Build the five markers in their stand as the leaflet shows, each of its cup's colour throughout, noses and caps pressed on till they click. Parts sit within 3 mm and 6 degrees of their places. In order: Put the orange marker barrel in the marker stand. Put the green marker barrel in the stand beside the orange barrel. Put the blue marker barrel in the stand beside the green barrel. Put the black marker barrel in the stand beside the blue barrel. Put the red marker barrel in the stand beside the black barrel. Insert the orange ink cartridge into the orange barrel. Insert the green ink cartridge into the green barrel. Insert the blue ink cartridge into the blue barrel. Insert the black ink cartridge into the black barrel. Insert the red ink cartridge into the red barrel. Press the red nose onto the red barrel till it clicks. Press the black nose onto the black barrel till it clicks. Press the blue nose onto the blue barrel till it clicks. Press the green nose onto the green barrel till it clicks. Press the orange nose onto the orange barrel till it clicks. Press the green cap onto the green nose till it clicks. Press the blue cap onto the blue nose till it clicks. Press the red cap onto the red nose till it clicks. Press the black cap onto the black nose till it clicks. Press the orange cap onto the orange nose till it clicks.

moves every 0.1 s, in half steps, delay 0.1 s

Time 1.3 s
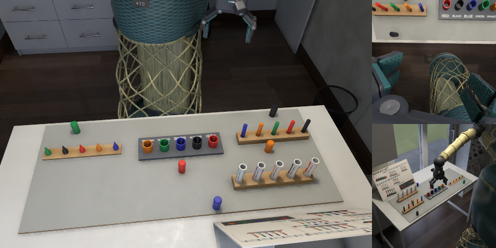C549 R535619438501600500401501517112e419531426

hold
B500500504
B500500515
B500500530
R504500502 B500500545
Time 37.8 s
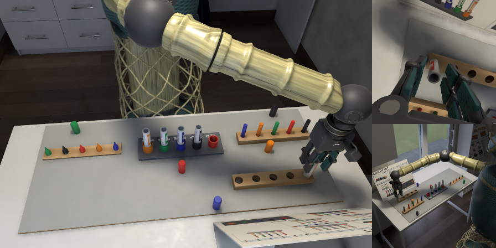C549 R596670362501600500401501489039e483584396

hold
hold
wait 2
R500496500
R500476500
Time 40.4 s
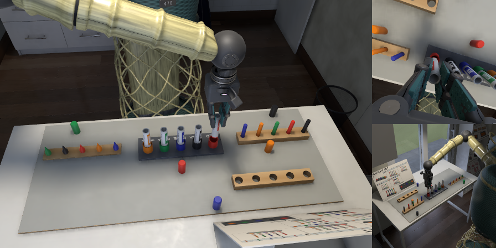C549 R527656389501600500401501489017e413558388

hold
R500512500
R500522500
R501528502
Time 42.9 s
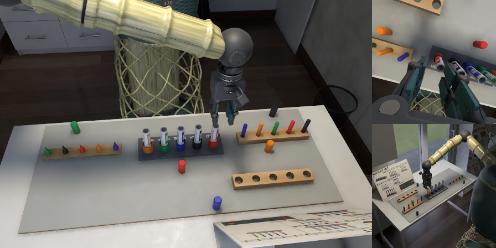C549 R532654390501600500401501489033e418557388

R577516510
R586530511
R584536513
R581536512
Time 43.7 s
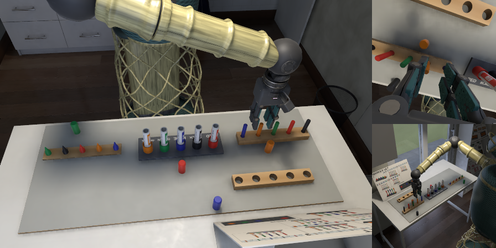C549 R564663394500600501401500489033e450564388

hold
hold
R500500500
R502512499
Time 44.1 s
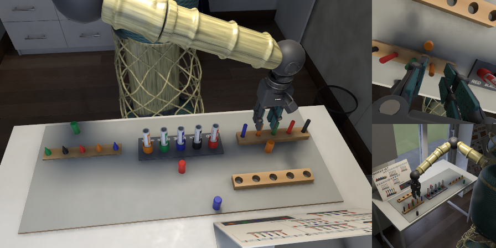C549 R565664395500600500401500489033e452565389

R502532499
R501536502
R501522502
R501508502
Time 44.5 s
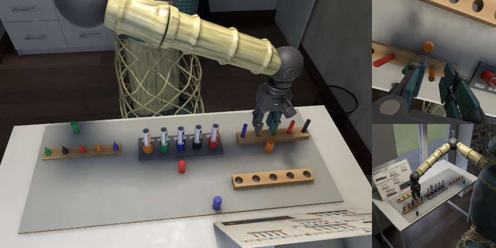C549 R566670395500600500401500489033e453568388

hold
R500500500500500500467
hold
hold
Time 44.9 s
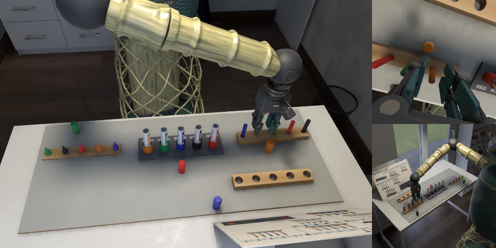C549 R566671395500600500401500489033e454569388

hold
hold
hold
R500494500
R500474500
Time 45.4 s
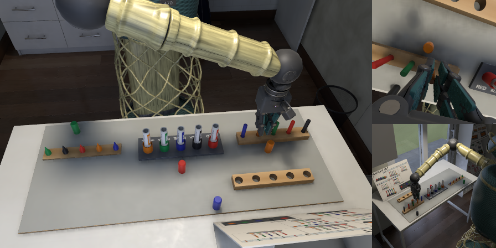C549 R566671395500600500401500489011e454569388

R498452501
R490428500
R479412498
R457414492
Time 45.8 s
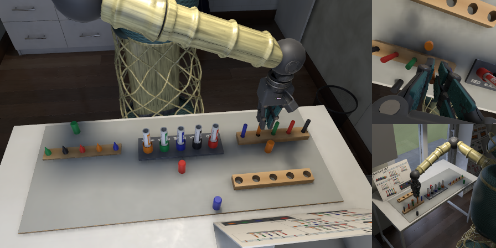C549 R565661395501600500401501489011e451563389

R436430490
R415450486
R401468484
R397478484
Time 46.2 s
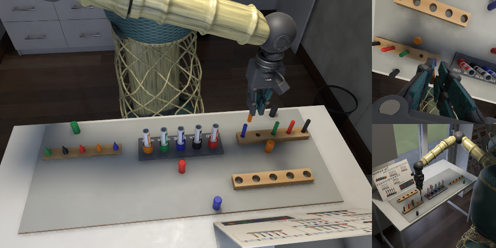C549 R552645392501600500401501489011e435554389

R397482484
R395484483
R395486483
R395486483
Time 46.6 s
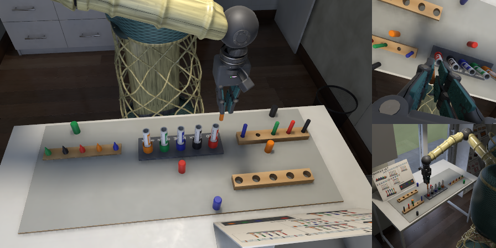C549 R529641389501600500401501489011e412551391

R398484483
R397482484
R395484483
R395486483
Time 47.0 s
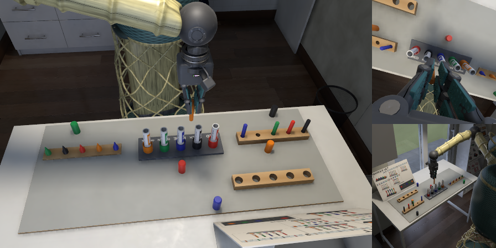C549 R506637385501600500401501489011e389551395

R397490484
R407498485
R423510487
R448526491
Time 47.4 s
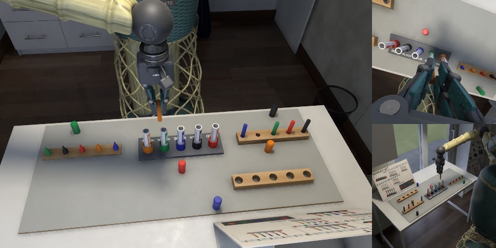C549 R484635381501600500401501489011e368554403

R472534496
R489524498
hold
hold
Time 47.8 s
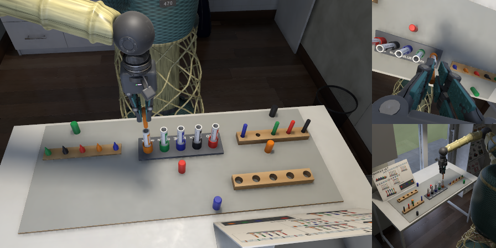C549 R476641380500600500401500489011e361557406

hold
R500508500
R499518498
R500524500e498518494
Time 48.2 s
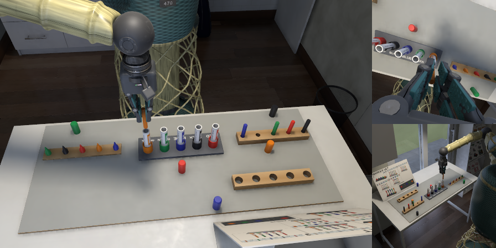C549 R476641380500600500401500489011e361557406

R500528500
R500542500
R503554500
R503558500
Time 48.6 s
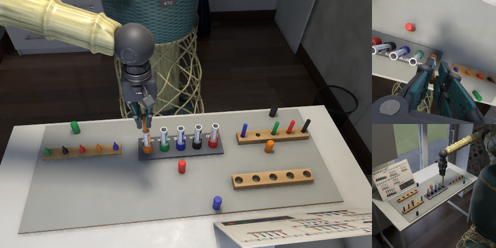C549 R476648380500600500401500489011e362561404

R500554500
R498536501
R501520502
R501508502
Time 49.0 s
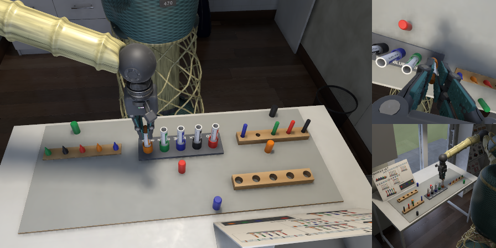C549 R476659380500600500401500489011e363565402

hold
hold
hold
hold
R501500502500500500521
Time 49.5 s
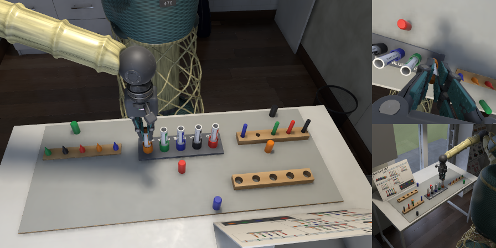C549 R476660380500600500401500489011e363566402

hold
hold
R500498500
R507492500
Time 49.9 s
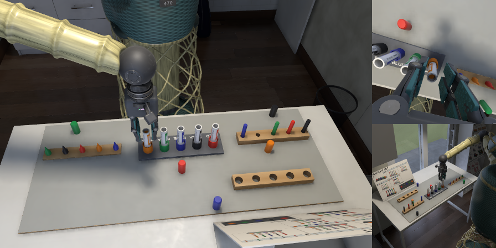C549 R476661380500600500401500489032e363566402

R520478503
R540474507
R566480511
R588490515
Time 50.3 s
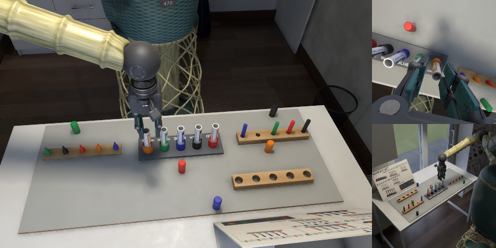C549 R480657380501600500401501489032e367563400

R596498516e591492465
R602502517e598498465
R602502517e599498469
R601504515e598496475
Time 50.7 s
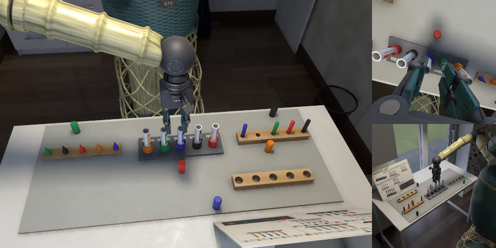C549 R501656384500600500401500489032e387561393

R602504517499500498500e599500479
R602502517
R602504517
R601504515
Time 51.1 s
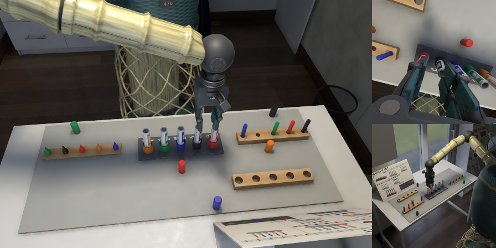C549 R523657387500600500401500489032e409560388

R601504515
R601502515
R601504515
R602504517
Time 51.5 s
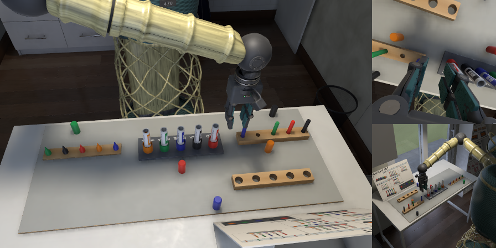C549 R545658391500600500401500489032e431561387

R599504516
R596508516
R590516513
R572524509
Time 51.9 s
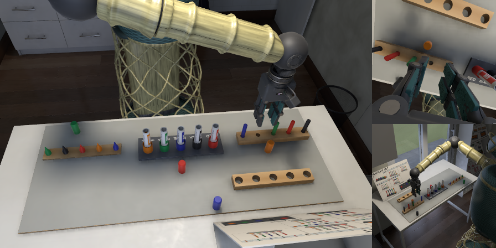C549 R567659394500600500401500489032e453564389

R545530507
R522526503
hold
hold
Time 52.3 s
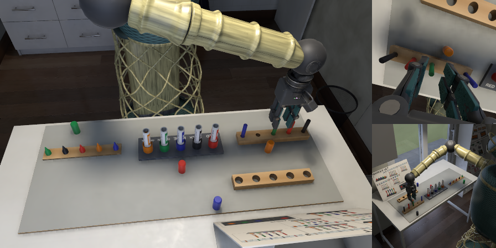C549 R579665396500600500401500489032e464569391

hold
hold
R500518500
R500534500
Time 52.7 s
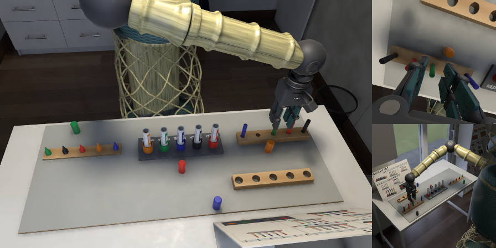C549 R579665396501600500401501489032e464569391

R498530501
R498514501
hold
hold
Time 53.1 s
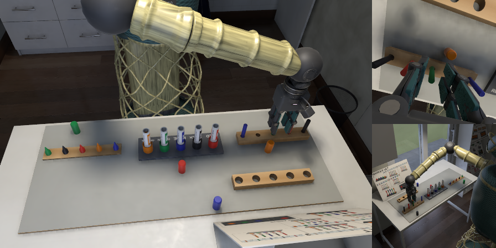C549 R578670396500600500401500489032e465572390

R502500499500500500468
hold
hold
hold
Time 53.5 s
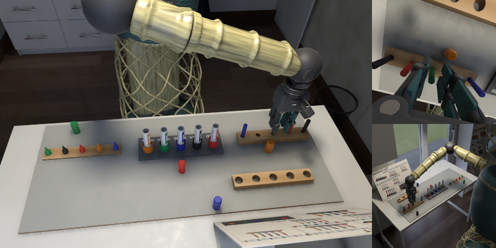C549 R579671396500600500401500489014e465573390

R500496500
R500476500
R498452501
R490430500
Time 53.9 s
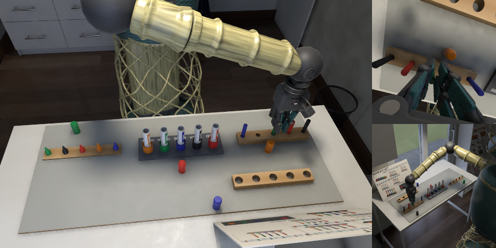C549 R579668396501600500401501489011e464571390

R479420498
R455424493
R433436490
R418454486
